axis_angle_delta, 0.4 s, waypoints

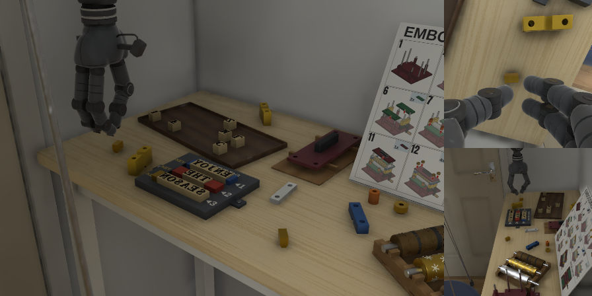R 619 98 65, -4 1 -100, -99 14 4, 10, tips 0 -17 176, 15 16 178, -15 16 178. Base. Camera -154 -378 423, 86 28 -43, 31 -95 -2

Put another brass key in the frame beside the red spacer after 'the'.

position: 0.6 0.2 -0.2; rotation: 0.37 -0.88 -0.28 0.4; gripper: 1.0; thumb: 0.0 0.0 0.0; index: 0.0 0.1 0.0; middle: 0.0 0.1 0.0
base: 0.0 0.0 0.0
